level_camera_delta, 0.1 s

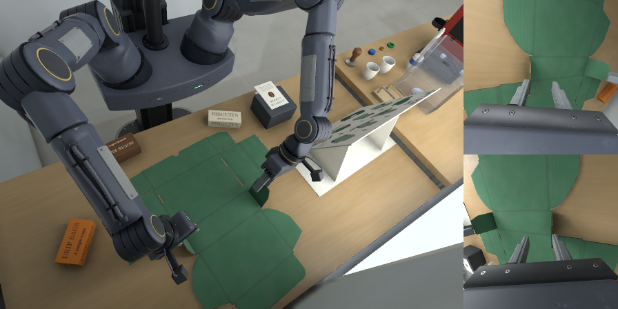R -9 724 185, 35 90 26, -72 43 -54, 44. L 196 724 336, -35 90 -26, -72 -44 -54, 43. Base. Camera 817, 13 85 50, 99 -15 0

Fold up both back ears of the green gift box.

R527514521502499499501 L471514481499500502501 B500500500
